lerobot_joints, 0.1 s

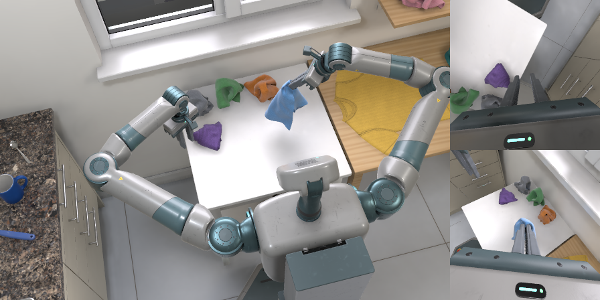R joints 102 48 -77 117 -85 73 23, 597 -126 1109, 37 44 -82, 77 -64 0, 4. L joints 105 53 -98 111 100 -91 93, 557 295 970, 0 0 -100, -57 82 0, 30. Torso joints 637. Base. Camera -485 254 2536, 52 -5 -85, -22 -97 -8
{"right_j1.pos": 102.4, "right_j2.pos": 48.3, "right_j3.pos": -77.5, "right_j4.pos": 117.4, "right_j5.pos": -85.4, "right_j6.pos": 72.5, "right_j7.pos": 22.8, "right_grip.pos": 3, "left_j1.pos": 104.9, "left_j2.pos": 52.9, "left_j3.pos": -97.8, "left_j4.pos": 111.3, "left_j5.pos": 99.6, "left_j6.pos": -90.7, "left_j7.pos": 92.7, "left_grip.pos": 23, "t1.pos": 637.0, "forward.pos": 0.0, "left.pos": 0.0, "turn_left.pos": 0.0}

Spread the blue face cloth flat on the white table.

{"right_j1.pos": 102.4, "right_j2.pos": 48.3, "right_j3.pos": -77.5, "right_j4.pos": 117.4, "right_j5.pos": -85.3, "right_j6.pos": 72.5, "right_j7.pos": 22.7, "right_grip.pos": 3, "left_j1.pos": 104.9, "left_j2.pos": 52.9, "left_j3.pos": -97.8, "left_j4.pos": 111.3, "left_j5.pos": 99.6, "left_j6.pos": -90.7, "left_j7.pos": 92.7, "left_grip.pos": 23, "t1.pos": 637.0, "forward.pos": 0.0, "left.pos": 0.0, "turn_left.pos": 0.0}
